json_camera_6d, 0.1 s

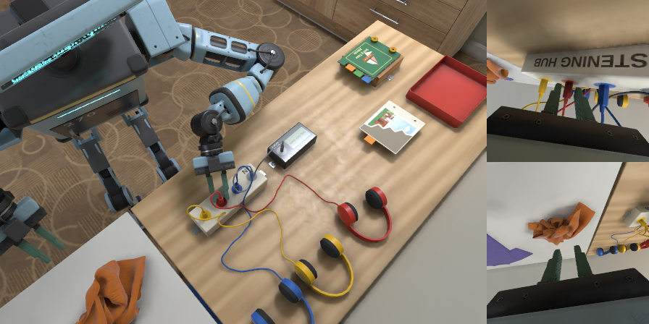R -421 196 710, 48 71 51, 61 -69 38, 25. L -65 98 915, 18 98 9, 98 -19 8, 25. Base. Camera 902, -3 -50 -86
{"right": {"position": [-0.421, 0.196, 0.710], "rotation": [-0.628, -0.127, 0.768, 0.609, -0.695, 0.383], "gripper": 0.025}, "left": {"position": [-0.065, 0.098, 0.915], "rotation": [-0.098, -0.069, 0.993, 0.979, -0.186, 0.083], "gripper": 0.025}, "base": [0.000, 0.000, 0.000]}

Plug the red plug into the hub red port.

{"right": {"position": [-0.421, 0.196, 0.710], "rotation": [-0.628, -0.127, 0.768, 0.609, -0.695, 0.383], "gripper": 0.025}, "left": {"position": [-0.069, 0.077, 0.910], "rotation": [-0.097, -0.068, 0.993, 0.979, -0.187, 0.083], "gripper": 0.025}, "base": [0.000, 0.000, 0.000]}
